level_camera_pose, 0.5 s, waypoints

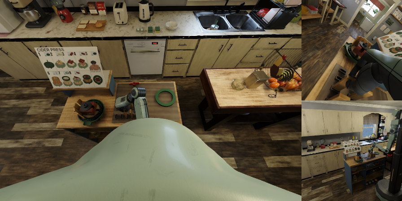R -205 783 362, -5 100 0, -100 -5 5, 0, tips 19 42 148, 22 67 150, 8 53 87, -13 48 78. Base. Camera 1743, 0 87 50, 100 0 0
R449696340495600500400495505000t500500500i500500500m500500500r500500500 B500500500

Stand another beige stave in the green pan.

R427682348495600501406495532000t502511496i502489497m500500492r500500494
